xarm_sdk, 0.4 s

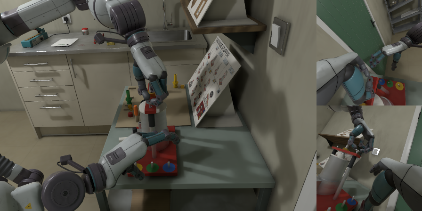R 822 -255 974, 54 51 -67, 63 28 72, 119, tips 21 -14 152, 30 130 154, 6 130 154. L 816 -142 1083, 1 0 -100, -65 76 0, 6, tips 24 -37 134, 27 -74 136, 9 -54 85. Base. Camera 875 -734 1419, -6 86 -51, 100 4 -6
right.set_servo_cartesian([822.5, -255.0, 974.0, 132.9, -9.9, 124.7])
right.set_gripper_position(850)
right.move_thumb(21.3, -13.7, 151.9)
right.move_index(29.9, 129.7, 153.6)
right.move_middle(5.8, 130.3, 154.5)
left.set_servo_cartesian([815.6, -141.8, 1083.4, -179.9, 0.5, -139.4])
left.set_gripper_position(46)
left.move_thumb(24.4, -37.2, 133.8)
left.move_index(26.6, -73.7, 135.8)
left.move_middle(9.0, -54.1, 84.6)
base.move(0.0, 0.0, 0.0)

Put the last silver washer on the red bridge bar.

right.set_servo_cartesian([822.7, -254.9, 973.8, 132.9, -9.9, 124.7])
right.move_thumb(21.2, -13.5, 151.9)
right.move_index(30.0, 129.5, 153.6)
right.move_middle(5.7, 130.2, 154.5)
left.set_servo_cartesian([816.5, -141.6, 1071.3, -179.7, 0.3, -139.4])
left.set_gripper_position(0)
left.move_thumb(24.4, -40.3, 132.6)
left.move_index(26.9, -69.9, 133.9)
left.move_middle(9.0, -54.2, 84.8)
base.move(0.2, 0.1, 0.0)
